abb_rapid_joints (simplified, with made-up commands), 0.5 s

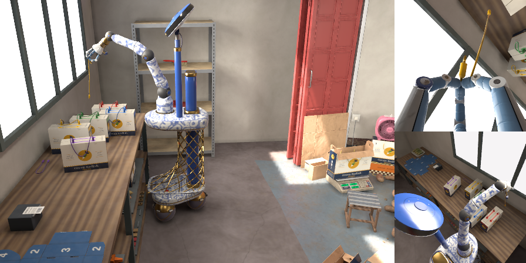R joints -48 20 -72 63 34 64 -120, 641 11 575, 74 2 -68, -18 97 -16, 0, tips 0 -8 133, 8 6 134, -6 2 133. Torso joints 572. Base. Camera -55 2845 1039, -5 -93 -36, -100 6 -1
MoveAbsJ [-48.2,20.1,-71.5,62.6,33.9,64.1,-120.3], v10, fine, tool0;
g_MoveTo 0.0;
Set_thumb [0.0,-7.6,133.5];
Set_index [8.3,6.0,133.7];
Set_middle [-5.7,2.4,132.6];
Set_torso [572.0];
Set_base [0.0,0.0,0.0];

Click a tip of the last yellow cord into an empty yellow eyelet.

MoveAbsJ [-48.4,20.1,-71.6,62.6,33.8,64.0,-120.2], v150, fine, tool0;
Set_thumb [0.0,-3.5,130.4];
Set_index [3.3,2.0,129.8];
Set_middle [-1.7,1.4,129.6];
Set_base [0.0,60.4,-0.1];
